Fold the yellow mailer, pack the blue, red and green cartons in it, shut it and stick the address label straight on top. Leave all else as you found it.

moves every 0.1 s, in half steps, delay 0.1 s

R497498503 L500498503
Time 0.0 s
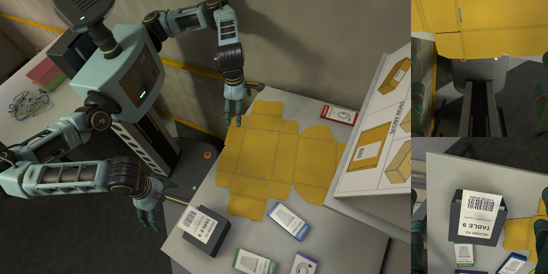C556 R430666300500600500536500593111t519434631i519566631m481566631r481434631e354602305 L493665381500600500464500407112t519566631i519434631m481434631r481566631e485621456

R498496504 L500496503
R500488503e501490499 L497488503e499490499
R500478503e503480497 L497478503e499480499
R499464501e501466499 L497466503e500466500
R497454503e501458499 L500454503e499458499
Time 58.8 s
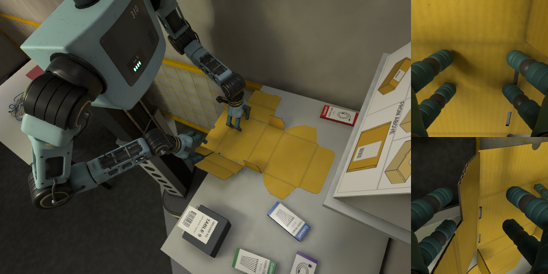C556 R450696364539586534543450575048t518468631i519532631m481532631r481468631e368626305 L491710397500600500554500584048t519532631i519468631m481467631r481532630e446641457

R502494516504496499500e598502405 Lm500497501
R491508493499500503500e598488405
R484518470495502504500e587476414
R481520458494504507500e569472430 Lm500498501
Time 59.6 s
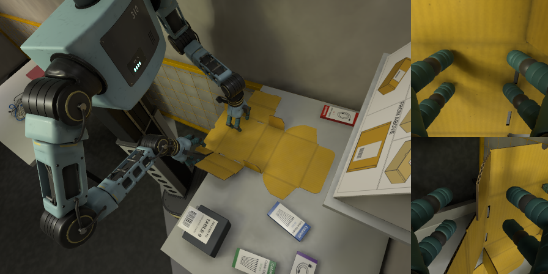C556 R448698360538587532545453576048t518468631i519532631m481532631r481468631e393623280 L491710397500600500554500584048t519533631i519468631m481466631r481532631e446641458

hold
hold
R510514515 Lm500501500
R520528529499500503500 Lt500500499
R525530537
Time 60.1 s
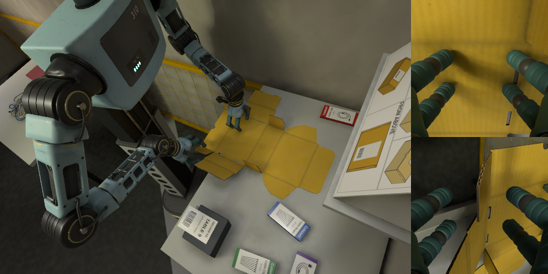C556 R448700361538587532545453576048t518468631i519532631m481532631r481468631e393623280 L491710397500600500554500584048t519533632i519469631m481467631r481532631e446641457

R525520537 Li500497500m500501500
R521502532
R517488528 Lm500502500
R518478529 Lr500501500
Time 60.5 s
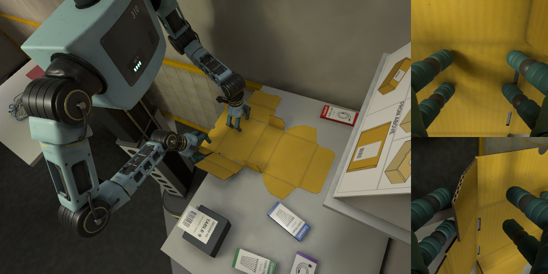C556 R452703367537588531546454576048t518468631i519532631m481532631r481468631e397629286 L491710397500600499554500584048t519532631i519468631m481466631r481532631e446641457

R523474536i500499500m500499500r500501500
R527480541503498501500t500507499i500488498m500489498r500511498 Lm500503500
R528486545505496502500t500517496i500474493m500474493r500526493 Lt500499501
R531498546506496504500t500526491i500463484m500463484r500538484 Li500496501
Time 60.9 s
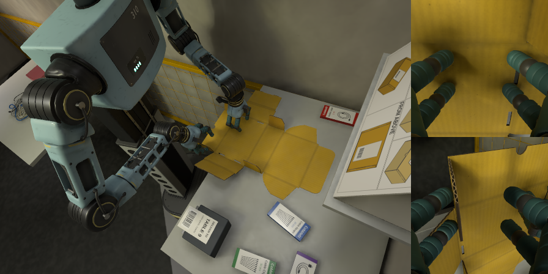C556 R456699373536587532545453576040t518471631i519527631m481527631r481472631e399633290 L491710397500600499554500584048t519533631i519469631m481467631r481532631e446641458

R533508545506496504500i500471486m500471486r500530486 Lm500503500
R532522543506496504500t500514496i500482493m500482493r500519493
R529532540506496504500t500505500i500497501m500493499r500508498 Lm500504500
R523540532506496504500t500501502i500503504m500498502r500503501
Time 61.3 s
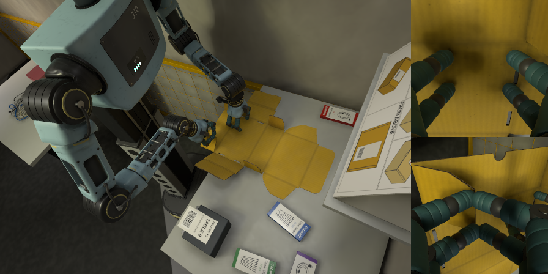C556 R461701381533587536545452575000t518490626i519501622m481505624r481494625e405636296 L491710397500600500554500584048t519532631i519468631m481467631r481532631e446641457

R517540521t500494504i500512506m500508504r500492504
R511532511503498503500t500489504i500519507m500515505r500485505 Lt500499500
Rt500487504i500519506m500516505r500484505 Lm500505500
R499488498t500487502m500513503r500488503
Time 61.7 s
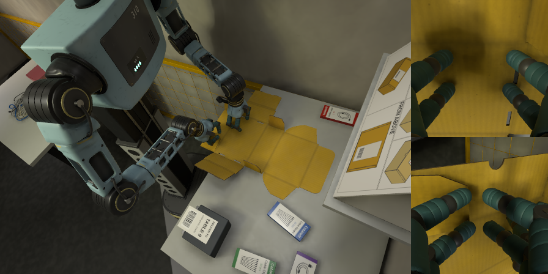C556 R464707385531587539544451575014t518483630i519514629m481514629r481485629e409639300 L491710397500600500554500584048t519532631i519468631m481467631r481532631e446641457

R492460490t500488501i500508501m500509501r500492501
R481446473t500490500i500506500m500506500r500494500 Lm500506500
R470448458t500491500i500506500m500506500r500494500
R464464446t500495500m500504500
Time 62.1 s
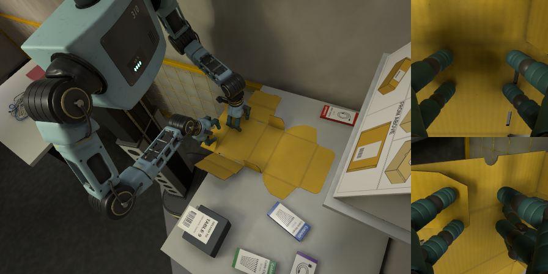C556 R462701382531587539544451575039t518470631i519525631m481525631r481475631e408637298 L491710397500600500554500584048t519532631i519468631m481467631r481532631e446641457

R462480446497502497500t500503500i500496500m500496500r500504500
R468500463478506487500t500506500i500499500m500499500r500501500 Lm500506500
R475512486454512477500t500507499i500489498m500489498r500511498e464520546
R482518503436518469500t500504500i500497500m500497500r500503500e470540587
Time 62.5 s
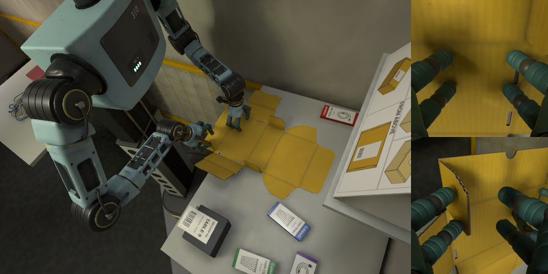C556 R456698374535588533544454577037t518471631i519525631m481525631r481475631e401633290 L491710397500600500554500584048t519533631i519468631m481468631r481532631e446641457

R485516510430522463500t500505500
R485516510429522461500
R485516510429522461500t500504499i500493498m500493498r500507498
R485518510428522464500t500513496i500479492m500479492r500521492
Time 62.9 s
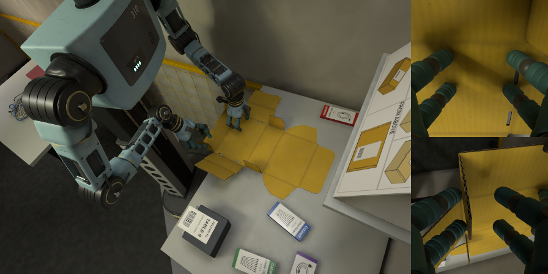C556 R453701374554584492546478586028t518476631i519521631m481522631r481478631e397639306 L491710397500600500554500584049t519532631i519468631m481468631r481532631e446641457

R485518510432520464500t500501500i500501500m500501500r500499500
R490510508452514476500i500507502m500507502r500493502
hold
hold
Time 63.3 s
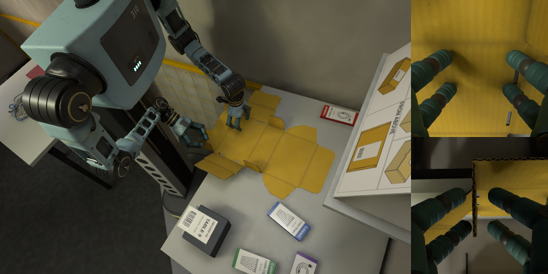C556 R451703374566563459553500585022t518479630i519518630m481518630r481482630e397643326 L491710397500600500554500584049t519532631i519467631m481468631r481532631e446641457

hold
R502500499500500500500
hold
Li500497500
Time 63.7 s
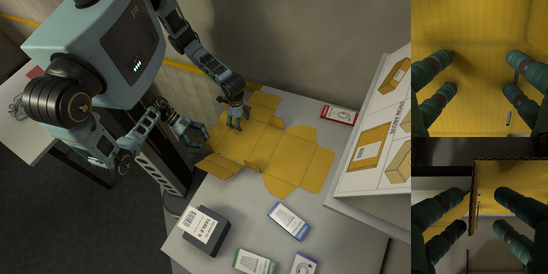C556 R451703374566563458554500584027t518478631i519521631m481522631r481478631e397643328 L491710397500600500554500584049t519532631i519468631m481469631r481532631e446641457

Rt500504500i500497500m500496500r500504500 L501508502m500504499
R501502497t500506498i500491497m500491497r500510497 L501498502
R502504495t500503500i500496500m500496500r500504500 L501484502t500494500i500503500m500507500r500495500
Rt500503501i500497501m500497501r500504501 L500464500i500505500
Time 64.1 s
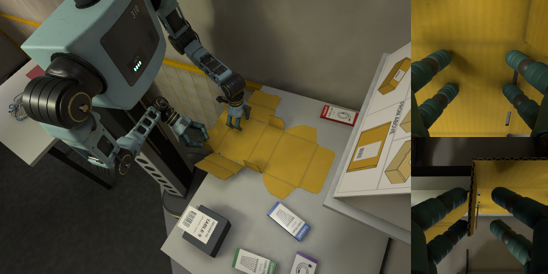C556 R452704374566563458554501584018t518482630i519517630m481517630r481483630e397643328 L491710398500600500554500584049t519531631i519466631m481471631r481532631e446641457

R500502496i500499501m500499501r500502501 L498448501t500495500m500504500r500495500
Rt500504501i500497501m500497501r500504501 L497446499t500495500i500505500m500505500r500495500
Rt500505500i500496500m500496500r500505500 L497454499498500501500t500495500i500505500m500505500r500495500
Rt500506500i500496500m500496500r500505500 L501462497492502501500t500495500i500505500r500495500
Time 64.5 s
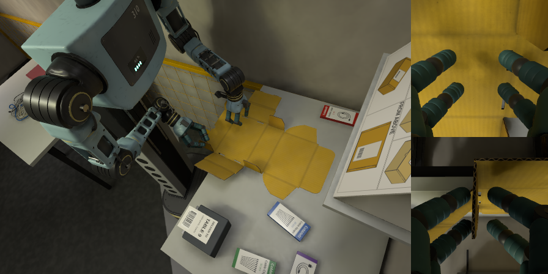C556 R452704374566563458554500584013t518485631i519515631m481515631r481486631e397643328 L491702398500600500554500584037t519524631i519472631m481477631r481526631e446641459

Rt500506500i500495500m500495500r500506500 L504468499483504500500t500495500i500505500m500504500r500495500e487494520
Rt500505500i500496500m500495500r500505500 L504470500476506499500t500495500i500505500m500504500r500495500
Rt500506500i500496500m500495500r500505500 L504472500471506498500t500495500i500505500m500504500r500495500
Ri500495500m500495500r500504500 L504472500471504498500t500495500i500505500m500504500r500495500
